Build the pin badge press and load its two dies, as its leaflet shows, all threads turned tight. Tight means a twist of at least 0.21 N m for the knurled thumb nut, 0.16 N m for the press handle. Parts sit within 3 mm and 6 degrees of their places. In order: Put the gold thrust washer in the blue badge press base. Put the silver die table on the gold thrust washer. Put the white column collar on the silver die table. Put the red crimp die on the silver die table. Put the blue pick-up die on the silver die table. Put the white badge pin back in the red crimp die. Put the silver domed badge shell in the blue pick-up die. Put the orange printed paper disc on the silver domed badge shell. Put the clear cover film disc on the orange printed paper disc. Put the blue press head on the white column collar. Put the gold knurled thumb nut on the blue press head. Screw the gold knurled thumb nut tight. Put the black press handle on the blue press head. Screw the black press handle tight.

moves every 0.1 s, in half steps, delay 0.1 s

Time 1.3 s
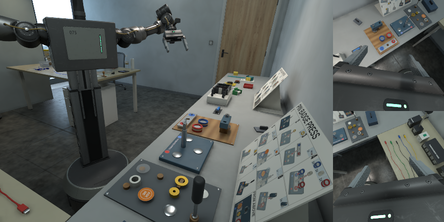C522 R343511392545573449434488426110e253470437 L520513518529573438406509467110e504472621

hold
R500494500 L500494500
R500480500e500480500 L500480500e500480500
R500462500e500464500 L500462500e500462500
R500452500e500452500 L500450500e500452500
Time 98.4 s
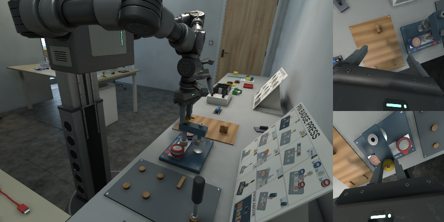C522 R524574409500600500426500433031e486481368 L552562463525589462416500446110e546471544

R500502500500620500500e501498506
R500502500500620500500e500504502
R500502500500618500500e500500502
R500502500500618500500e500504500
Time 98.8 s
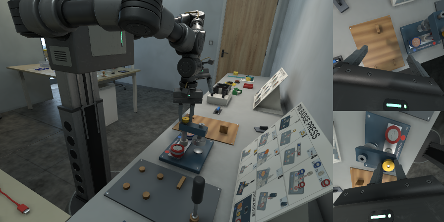C522 R524574409500600500400500510031e486481369 L552562463525589462416500446110e546471544

R500502500500618500500e500498502
R500502500500618500500e500498502
R500502500500618500500e500502500
R500502500500618500500
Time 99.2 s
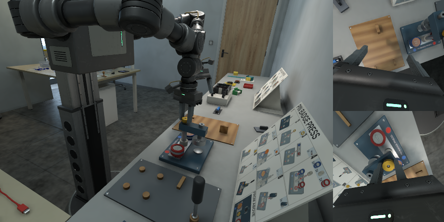C522 R524574409500600500441500581031e486481369 L552562463525589462416500446110e546471544

R500504500500612500512e499516496
R500502500500572500500
R500502500500528500500
hold
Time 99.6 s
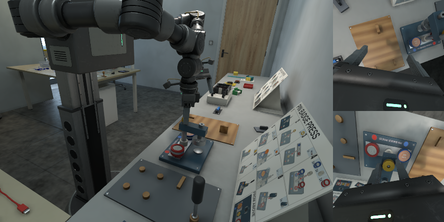C522 R524575409500600500508500600043e486483368 L552562463525589462416500446110e546471544

hold
hold
R498498500500454500500
R498498500500408500500e501470506
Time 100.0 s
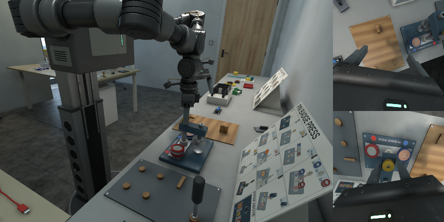C522 R524575409500600500508500600043e486483368 L552562463525589462416500446110e546471544

R498498500500384500500
R498498500500382500500
R500498500500384500500
R500500500500382500500e503470516
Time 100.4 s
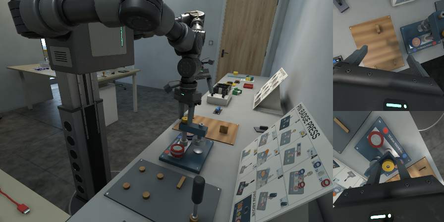C522 R524574409500600500434500575043e487477370 L552562463525589462416500446110e546471544

R500500500500382500500
R500498500500382500500
R500500500500382500500e499466516
R500500500500382500500e501478516
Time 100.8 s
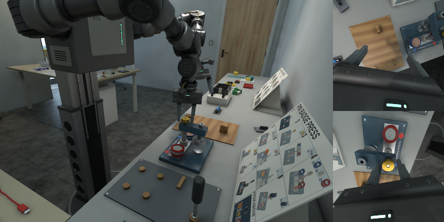C522 R524574409500600500400500502043e487472373 L552562463525589462416500445110e546471544

R498500500500384500500
R500498498500384500500e500500500
R500498498500382500500
R500500500500382500500e500502498
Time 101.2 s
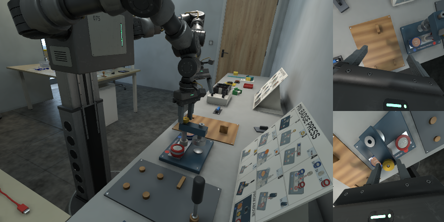C522 R524574409500600500431500427043e487468375 L552562463525589462416500446110e546471544

R500500500500382500500e499504494
R500500500500384500500e499502496
R500500498500384500500e500500500
R500500500500384500500e500500500
